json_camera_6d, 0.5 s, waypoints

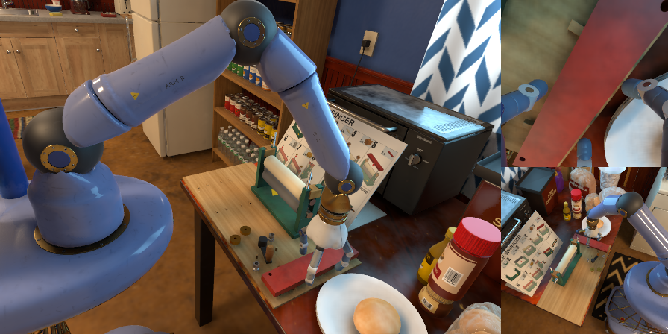R 161 235 741, -10 85 51, 51 48 -71, 88, tips 0 -52 147, 45 26 147, -45 26 147. Base. Camera 606, 9 -85 -51
{"arm": {"position": [0.161, 0.235, 0.741], "rotation": [0.854, -0.193, 0.484, 0.512, 0.482, -0.711], "gripper": 0.088, "thumb": [0.000, -0.052, 0.147], "index": [0.045, 0.026, 0.147], "middle": [-0.045, 0.026, 0.147]}, "base": [0.000, 0.000, 0.000]}

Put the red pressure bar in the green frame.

{"arm": {"position": [0.160, 0.243, 0.746], "rotation": [0.854, -0.195, 0.482, 0.512, 0.482, -0.711], "gripper": 0.074, "thumb": [0.000, -0.049, 0.147], "index": [0.036, 0.021, 0.146], "middle": [-0.036, 0.021, 0.146]}, "base": [0.000, 0.000, 0.000]}
